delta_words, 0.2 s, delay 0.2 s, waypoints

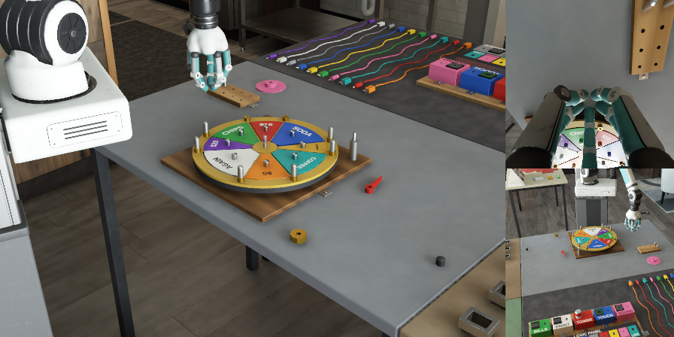R -124 622 1526, 0 100 -1, 94 0 -35, 19, tips 0 -17 147, 16 -5 147, 10 14 146, -10 14 146, -16 -5 147. Base. Camera 725, -1 50 87, 100 2 0

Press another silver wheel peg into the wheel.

R right 1 down 22 away 118 tipaway 0 close 1t500500500i500500500m500500500r500500500l500500500 B500500500
